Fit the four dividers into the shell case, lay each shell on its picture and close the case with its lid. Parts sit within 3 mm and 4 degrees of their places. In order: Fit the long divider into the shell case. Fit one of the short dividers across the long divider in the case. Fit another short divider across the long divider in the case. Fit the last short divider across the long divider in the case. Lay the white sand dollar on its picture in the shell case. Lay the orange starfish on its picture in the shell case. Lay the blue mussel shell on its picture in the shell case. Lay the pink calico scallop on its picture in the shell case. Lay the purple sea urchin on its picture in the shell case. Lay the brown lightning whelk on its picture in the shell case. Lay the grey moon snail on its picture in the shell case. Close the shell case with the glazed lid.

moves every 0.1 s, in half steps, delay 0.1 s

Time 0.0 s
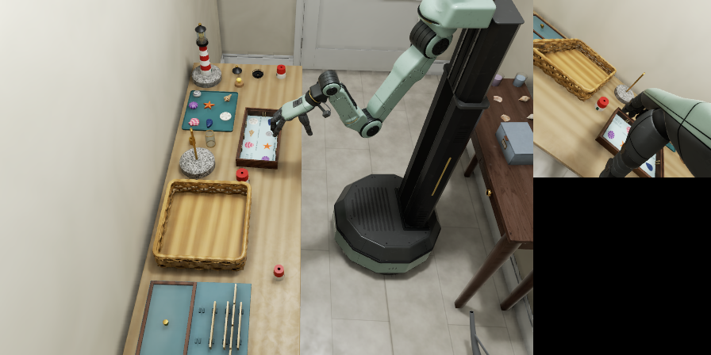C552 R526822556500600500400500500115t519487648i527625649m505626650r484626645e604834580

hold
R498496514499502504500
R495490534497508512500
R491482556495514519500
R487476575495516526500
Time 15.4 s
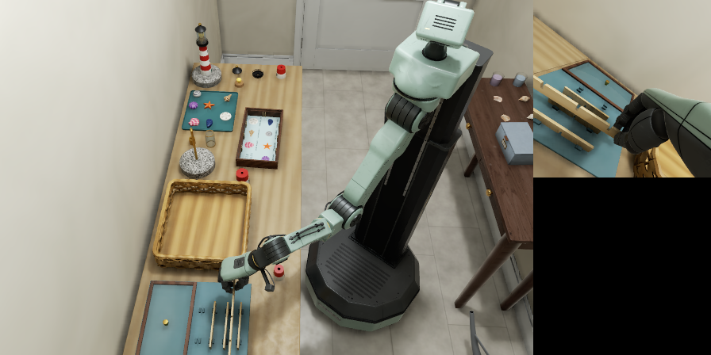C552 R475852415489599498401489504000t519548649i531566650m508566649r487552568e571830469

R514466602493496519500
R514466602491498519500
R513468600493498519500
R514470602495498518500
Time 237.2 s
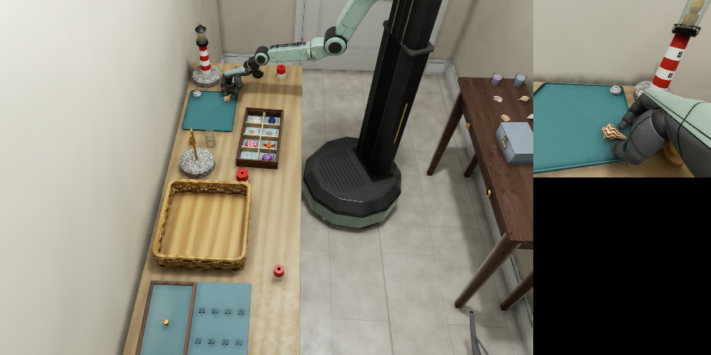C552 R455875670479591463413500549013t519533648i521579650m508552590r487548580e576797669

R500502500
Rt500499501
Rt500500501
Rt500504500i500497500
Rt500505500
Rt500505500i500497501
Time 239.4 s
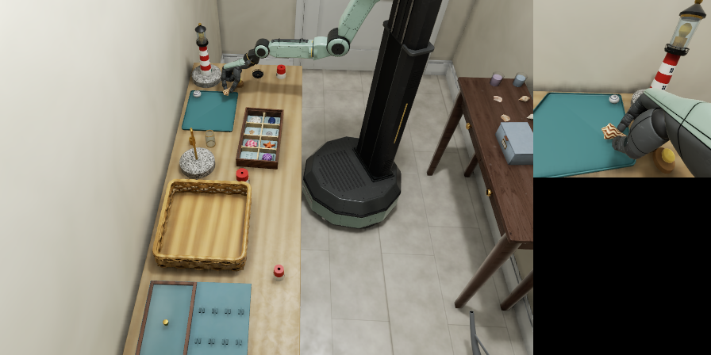C552 R455864670479591463413500549003t520541649i521573651m508553583r487549574e579798669

hold
hold
hold
R504478494500502500500
R510458486500506502500
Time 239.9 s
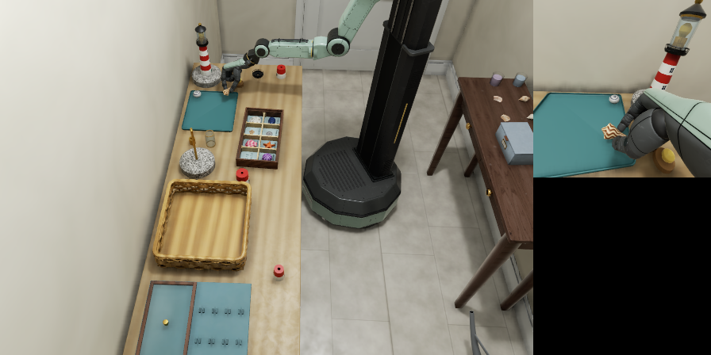C552 R455862670479591463413500550003t520541649i521573651m508553583r487549574e580799668

R521458468500516508500
R531468451500526512500
R537474443500528512500
R537474443498528512500
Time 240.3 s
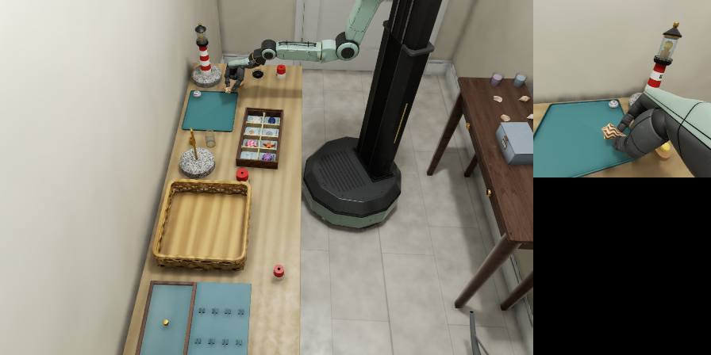C552 R461854661467589468423494563003t520541649i521573651m508553583r487549574e592802664

R537476443498528510500
R539480439496528508500
R541482435496530506500
R545486427494532502500
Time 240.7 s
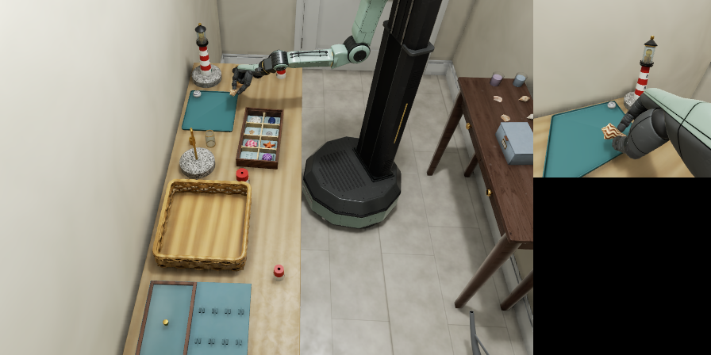C552 R470848646453585477443490581003t520541649i521573651m508553583r487549574e600803662

R548488417492534500500
R552492413492536498500
R552496413492536494500
R550502411494536488500
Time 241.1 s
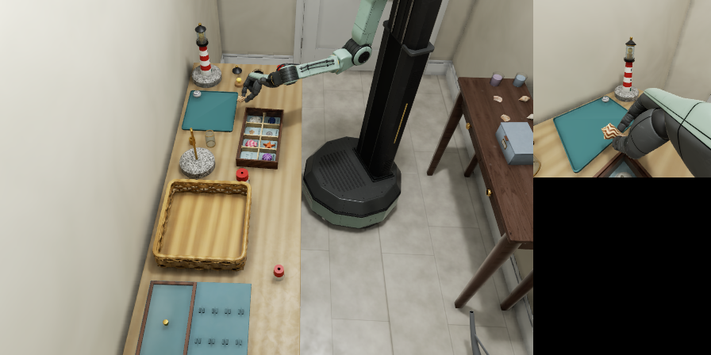C552 R482846628448585486468496594002t520541649i521573651m508553583r487549574e598802657

R550506411494536484500
R550514409496536484500
R550522409498536486500
R550530413498534486500
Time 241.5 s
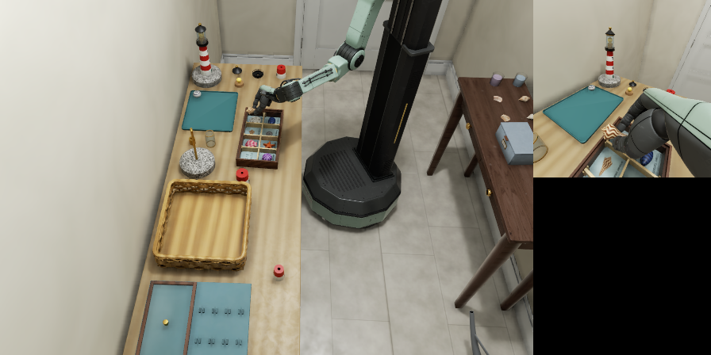C552 R493849609453588498495500600002t520541649i521573651m508553583r487549574e587798642

R546538421500532488500
R535544441500524490500
R517550470500512492500
R506542490
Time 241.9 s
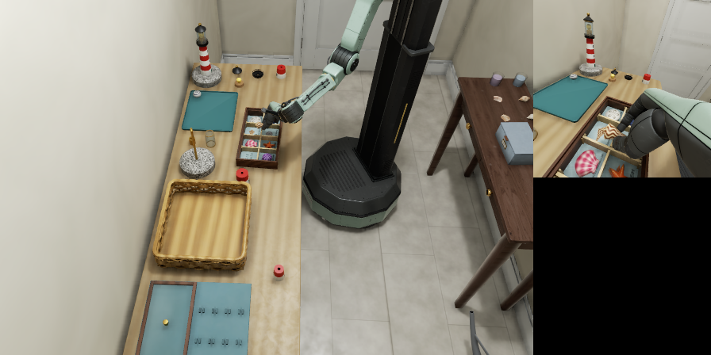C552 R499858599457590505510499600002t520541649i521573651m508553583r487549574e580792629

R502520498
hold
hold
hold
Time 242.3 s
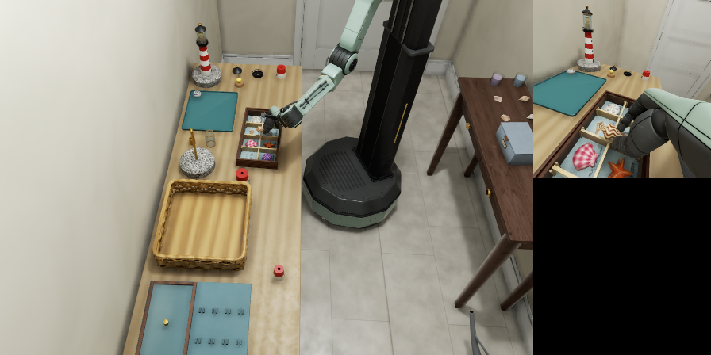C552 R500860599458591504510500600002t520541649i521573651m508553583r487549574e579791628

hold
R502516500494504504500
R504530498490506508500
R504530500
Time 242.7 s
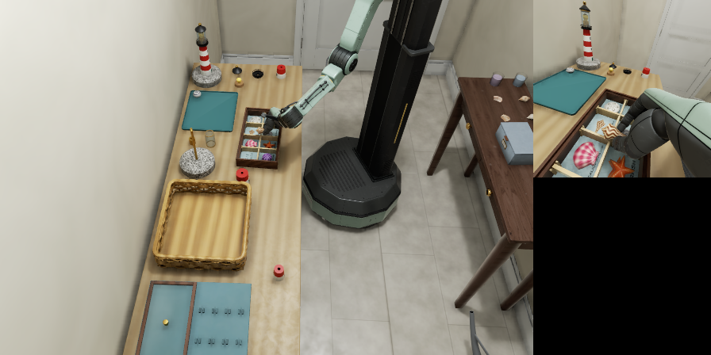C552 R500864598455589502512504599002t520541649i521573651m508553583r487549574e580792629

R502522500498500502500
R500512500
hold
hold
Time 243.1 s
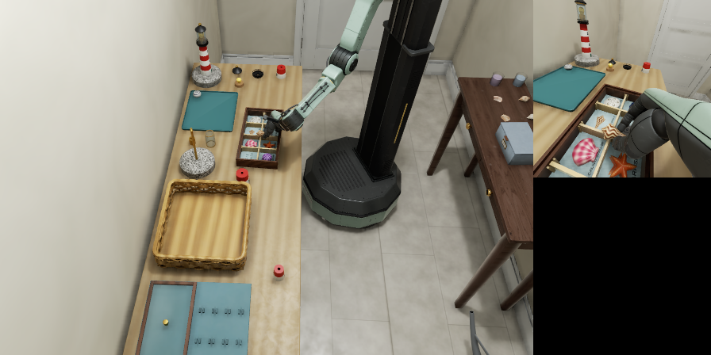C552 R500867598454589501512505599002t520541649i521573651m508553583r487549574e580792629

Rt501504499i500496499r500500499
Rt500501500i500499500
Rt500499500i500501500r500500501
Rr500500501
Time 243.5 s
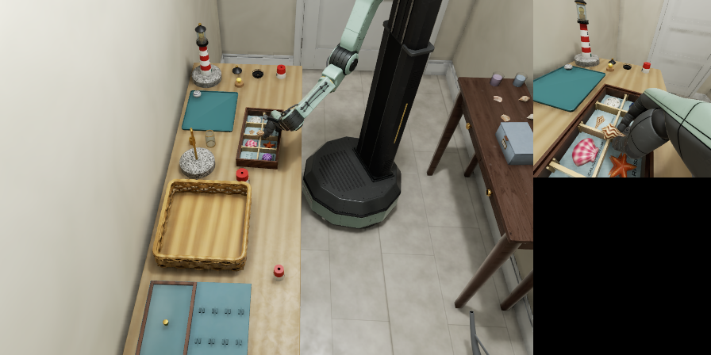C552 R500866598455589501512505599004t519540649i521574651m508553583r487549574e580792629

Rt500499500i500501500
Rt500499500i500501500
R500500500
R500490500
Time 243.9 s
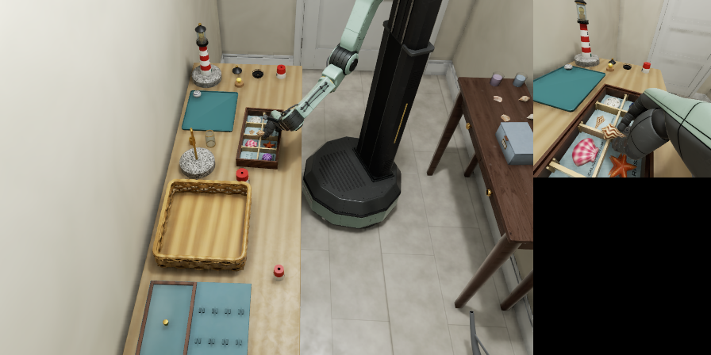C552 R500866598455589501512505599005t519539649i521575651m508553583r487549574e580792629

R500476500m500500502r500500501
R500464500i500499500m500500503r500499503
R500456500m500499504r500499504
R500458500m500500503
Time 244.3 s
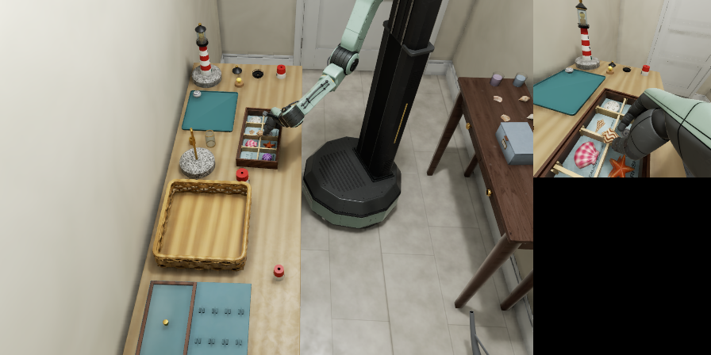C552 R500858598455589501512505599005t519539649i521574651m508552587r487548578e581793631

R500466500m500500503r500500502
R500482500
Rm500500502r500500501
R500500500
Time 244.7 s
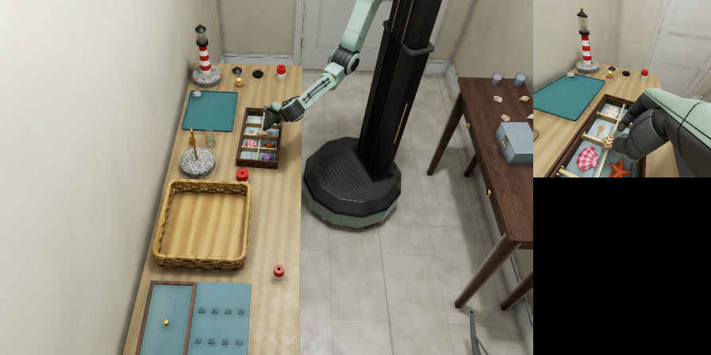C552 R500854598455589501512505599005t519539649i521574651m508552589r487548579e582793631

hold
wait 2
R500500500502494500500t500498500i499502500
R498500500506484498500t500494500i499505500
R498502500512474496500i499506500
